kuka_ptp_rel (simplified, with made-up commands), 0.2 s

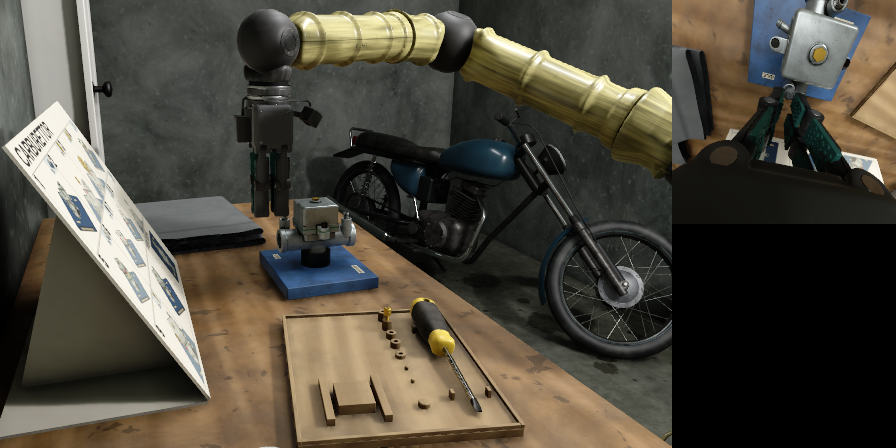R joints 119 43 69 96 110 87 -144, 776 -217 939, 1 0 -100, -22 97 0, 13. Torso joints 449. Camera 746 655 1164, -8 -96 -28, -100 8 1

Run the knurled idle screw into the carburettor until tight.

PTP_REL {A1 1.03, A2 0.42, A3 -1.50, A4 0.06, A5 0.40, A6 -0.80, A7 20.49}
GRIP(0.0)
